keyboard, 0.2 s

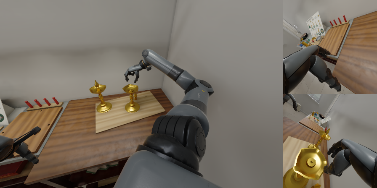R -76 358 635, -22 98 1, -97 -22 10, 40, tips 16 19 123, 26 75 125, 6 75 124, -13 40 67. L -496 461 164, 0 100 0, 91 0 -42, 96, tips 17 13 122, 29 -106 123, 6 -107 125, -18 -107 121. Base. Head -65 38. Camera 620, 0 61 79, 100 0 0

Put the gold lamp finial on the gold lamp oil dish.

R> d12 f20 w42 k1 e2 l8
